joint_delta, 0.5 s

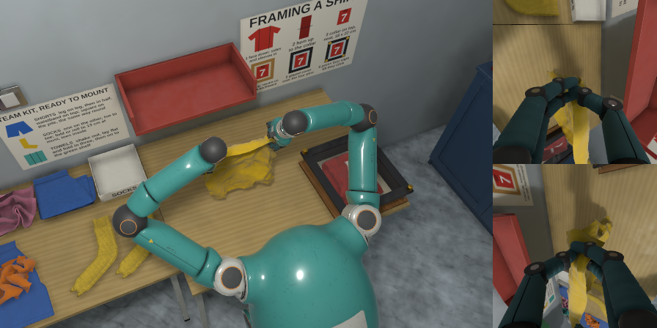R joints 155 58 -58 109 103 -112 -94, 437 -71 353, 51 1 -86, -86 -3 -51, 0, tips 0 -2 142, 12 2 144, -12 6 146. L joints 159 77 -65 115 -72 108 65, 439 172 352, 52 1 -86, 84 -17 51, 0, tips 0 -1 141, 12 -3 144, -12 -3 144. Torso joints 288. Base. Camera -378 395 1491, 53 -25 -81, -41 -91 1

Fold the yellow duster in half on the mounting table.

R477518494554515524532500t500516491i500488494m500483492 L488525481551514469518500t500486491i500513493m500514493
